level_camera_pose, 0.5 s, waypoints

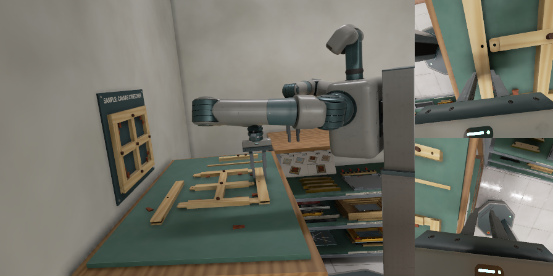R 420 340 1576, -1 100 0, 100 1 -3, 33. L 191 437 1348, 0 100 -1, -99 0 12, 39. Base. Camera 1314, -2 17 98, 99 12 0
R605585644499600500600501497033 L548609587500600499401500512039 B500500500

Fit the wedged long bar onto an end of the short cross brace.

R605585644499600500600501496033 L539609588500600500401500512000
